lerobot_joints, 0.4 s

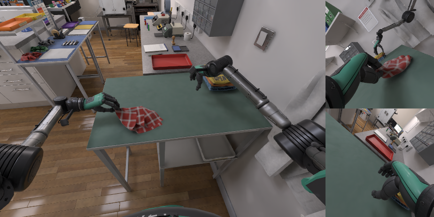R joints 45 37 -35 81 36 -58 19, 647 -266 1005, 17 1 -99, 98 8 17, 59, tips 15 10 124, 21 84 125, 4 84 125, -13 84 121, -28 87 109. L joints 50 20 -22 30 112 -91 -104, 553 150 955, 6 -71 -70, -5 70 -71, 0, tips 16 -47 121, 22 -57 125, 4 -54 125, -13 -51 122, -27 -52 109. Torso joints 364. Base. Head -8 45. Camera 92 -11 1423, 68 -10 -73, -14 -99 0
{"right_j1.pos": 44.9, "right_j2.pos": 37.5, "right_j3.pos": -34.9, "right_j4.pos": 80.6, "right_j5.pos": 36.4, "right_j6.pos": -57.5, "right_j7.pos": 18.6, "right_grip.pos": 62, "right_thumb_x.pos": 14.7, "right_thumb_y.pos": 9.6, "right_thumb_z.pos": 124.3, "right_index_x.pos": 20.9, "right_index_y.pos": 84.2, "right_index_z.pos": 125.2, "right_middle_x.pos": 3.8, "right_middle_y.pos": 83.8, "right_middle_z.pos": 124.9, "right_ring_x.pos": -12.7, "right_ring_y.pos": 84.5, "right_ring_z.pos": 121.4, "right_little_x.pos": -27.7, "right_little_y.pos": 87.3, "right_little_z.pos": 108.7, "left_j1.pos": 49.7, "left_j2.pos": 19.7, "left_j3.pos": -21.7, "left_j4.pos": 29.7, "left_j5.pos": 111.7, "left_j6.pos": -90.8, "left_j7.pos": -104.4, "left_grip.pos": 0, "left_thumb_x.pos": 15.8, "left_thumb_y.pos": -47.4, "left_thumb_z.pos": 121.1, "left_index_x.pos": 22.2, "left_index_y.pos": -56.9, "left_index_z.pos": 125.5, "left_middle_x.pos": 4.0, "left_middle_y.pos": -53.9, "left_middle_z.pos": 124.6, "left_ring_x.pos": -12.8, "left_ring_y.pos": -50.7, "left_ring_z.pos": 121.9, "left_little_x.pos": -27.4, "left_little_y.pos": -52.4, "left_little_z.pos": 109.5, "t1.pos": 364.1, "forward.pos": 0.0, "left.pos": 0.0, "turn_left.pos": 0.0, "pan.pos": -8.0, "tilt.pos": 45.0}

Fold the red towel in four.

{"right_j1.pos": 44.9, "right_j2.pos": 37.5, "right_j3.pos": -34.9, "right_j4.pos": 80.6, "right_j5.pos": 36.4, "right_j6.pos": -57.6, "right_j7.pos": 18.6, "right_grip.pos": 62, "right_thumb_x.pos": 14.8, "right_thumb_y.pos": 9.8, "right_thumb_z.pos": 124.3, "right_index_x.pos": 20.8, "right_index_y.pos": 83.9, "right_index_z.pos": 125.2, "right_middle_x.pos": 3.9, "right_middle_y.pos": 83.9, "right_middle_z.pos": 124.9, "right_ring_x.pos": -12.6, "right_ring_y.pos": 84.6, "right_ring_z.pos": 121.4, "right_little_x.pos": -27.6, "right_little_y.pos": 87.4, "right_little_z.pos": 108.6, "left_j1.pos": 50.9, "left_j2.pos": 19.4, "left_j3.pos": -21.9, "left_j4.pos": 27.0, "left_j5.pos": 111.4, "left_j6.pos": -91.7, "left_j7.pos": -105.8, "left_grip.pos": 0, "left_thumb_x.pos": 18.0, "left_thumb_y.pos": -65.0, "left_thumb_z.pos": 111.9, "left_index_x.pos": 20.2, "left_index_y.pos": -42.1, "left_index_z.pos": 119.7, "left_middle_x.pos": 4.6, "left_middle_y.pos": -47.4, "left_middle_z.pos": 121.2, "left_ring_x.pos": -12.8, "left_ring_y.pos": -50.6, "left_ring_z.pos": 122.0, "left_little_x.pos": -27.4, "left_little_y.pos": -52.4, "left_little_z.pos": 109.5, "t1.pos": 364.1, "forward.pos": 0.1, "left.pos": 0.0, "turn_left.pos": 0.0, "pan.pos": -8.0, "tilt.pos": 45.0}
